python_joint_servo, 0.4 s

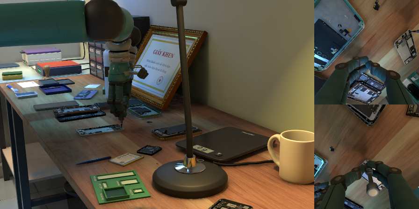R joints 109 54 -81 98 91 -81 -155, 519 -107 62, 1 0 -100, -73 -68 0, 3, tips 0 -10 145, 12 9 146, -12 13 145. L joints 105 33 -73 58 -79 91 -91, 563 42 38, -28 -12 -95, -70 -65 29, 0, tips 0 6 145, 12 -4 146, -12 -3 146. Torso joints 382. Base. Camera 71 -1256 391, 43 87 -25, 90 -45 -2
right.servo_j([1.904, 0.943, -1.419, 1.718, 1.587, -1.412, -2.701])
right.gripper.move(0.003)
right.move_thumb(0.000, -0.010, 0.145)
right.move_index(0.012, 0.009, 0.146)
right.move_middle(-0.012, 0.013, 0.145)
left.servo_j([1.836, 0.583, -1.273, 1.017, -1.375, 1.589, -1.589])
left.gripper.move(0.000)
left.move_thumb(0.000, 0.006, 0.145)
left.move_index(0.012, -0.004, 0.146)
left.move_middle(-0.012, -0.003, 0.146)
torso.move(0.382)
base.move(0.000, 0.000, 0.000)

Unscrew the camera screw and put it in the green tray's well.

right.servo_j([1.912, 0.946, -1.414, 1.721, 1.595, -1.422, -2.695])
right.gripper.move(0.000)
right.move_thumb(0.000, 0.011, 0.135)
right.move_index(0.012, -0.001, 0.141)
right.move_middle(-0.012, -0.009, 0.135)
left.servo_j([1.836, 0.583, -1.273, 1.018, -1.375, 1.589, -1.588])
left.move_thumb(0.000, 0.004, 0.144)
left.move_index(0.012, -0.002, 0.145)
left.move_middle(-0.012, -0.002, 0.146)
